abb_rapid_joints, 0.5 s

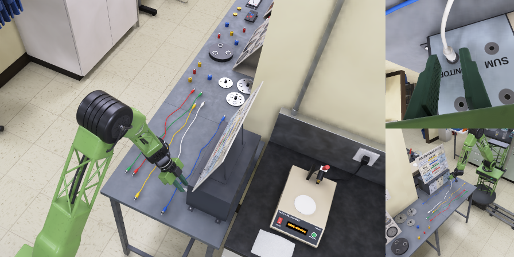R joints 11 33 126 -71 40 -33, 662 -264 59, -3 -62 -79, 100 -6 1, 25. Torso joints 575. Base. Camera -77 -550 1509, 57 21 -79, 41 -91 5
MoveAbsJ [10.7,32.7,126.2,-71.4,40.3,-32.9], vmax, fine, tool0;
g_MoveTo 25.4;
Set_torso [575.2];
Set_base [0.0,0.0,0.0];

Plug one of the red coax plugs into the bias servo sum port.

MoveAbsJ [5.2,33.0,117.2,-43.7,55.5,-33.6], vmax, fine, tool0;
